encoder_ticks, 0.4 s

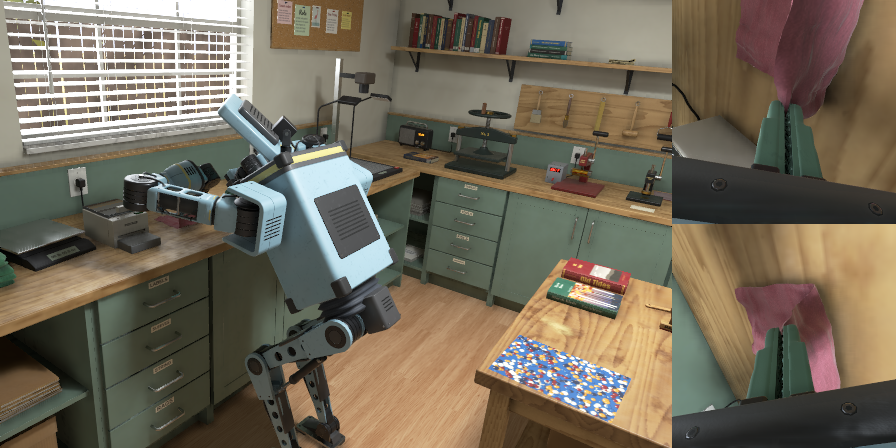R joints 141 38 -103 123 -123 78 1, 560 -136 88, 66 0 -75, -75 1 -66, 2. L joints 132 31 -93 119 54 -86 0, 562 88 87, 66 -1 -75, -75 1 -66, 2. Torso joints 282. Base. Camera -915 1332 735, 51 -79 -34, -83 -56 7
3650,2483,878,3451,646,2939,2063,2,3550,2395,988,3399,2667,1065,2044,2,282,0,0,2048

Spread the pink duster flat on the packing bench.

3638,2487,843,3519,599,2955,2134,0,3536,2399,954,3466,2631,1050,2112,4,281,0,0,2048
